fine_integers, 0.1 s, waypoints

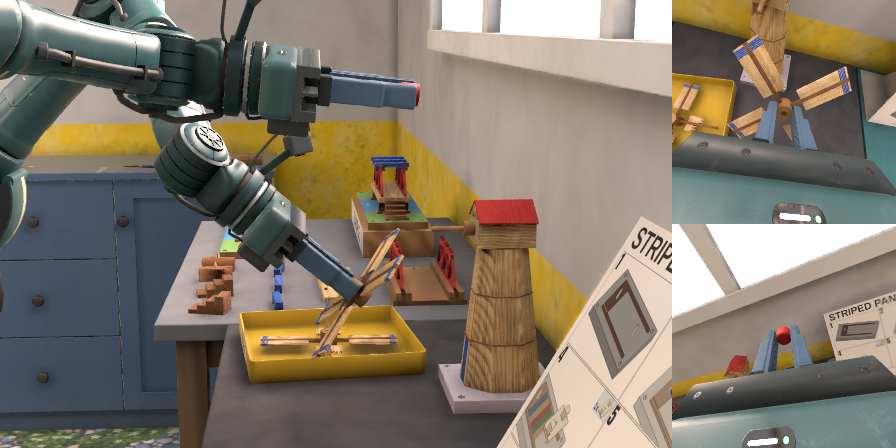R 569 -159 359, 99 0 -11, -2 -99 -11, 19. L 528 8 147, 77 0 -64, -1 -100 -1, 20. Camera 475 -1067 420, 4 98 -19, 100 -4 -1
56851,-15887,35912,-22885,1308,-20450,1905,52754,802,14668,-28447,207,-13240,2026

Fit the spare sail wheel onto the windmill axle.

56873,-15889,35902,-22890,1311,-20450,0,53491,2083,15897,-27231,154,-15694,0
